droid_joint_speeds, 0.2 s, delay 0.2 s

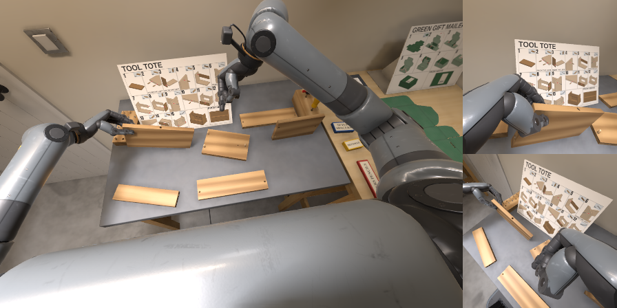R joints 41 45 -32 120 78 -93 59, 468 -46 313, -57 27 -77, 81 33 -48, 0, tips 23 43 81, 23 47 124, 6 44 75, -13 40 67. L joints -3 55 -5 108 85 -45 20, 542 290 181, 1 -70 -72, -100 -1 -1, 9, tips 17 -32 123, 24 -58 125, 6 -58 124, -14 -58 121. Torso joints 844. Base. Head -9 62. Camera 113 -9 699, 46 -7 -89, -16 -99 0

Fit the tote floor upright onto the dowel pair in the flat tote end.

[0.00, 0.00, 0.00, 0.00, 0.00, 0.00, 0.00, 1.00, 0.000, 0.000, 0.000, 0.000, 0.000, 0.000, 0.000, 0.000, 0.000, 0.000, 0.000, 0.000, 0.20, 0.08, -0.29, 0.41, -0.97, -0.27, 0.80, 1.00, 0.000, 0.000, 0.000, 0.000, 0.000, 0.000, 0.000, 0.000, 0.000, 0.000, 0.000, 0.000, 0.000, 0.000, 0.000, 0.00, 0.00, 0.00]
